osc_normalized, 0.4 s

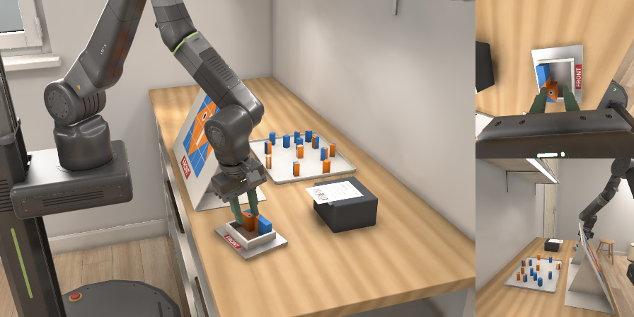R 413 -389 60, 17 6 -98, -95 -27 -18, 31. Base. Camera 163 -1298 650, 23 87 -43, 96 -27 -3

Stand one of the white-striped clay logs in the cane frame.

[0.025, 0.008, 0.074, 0.000, 0.000, 0.000, 0.43, 0.000, 0.000, 0.000]
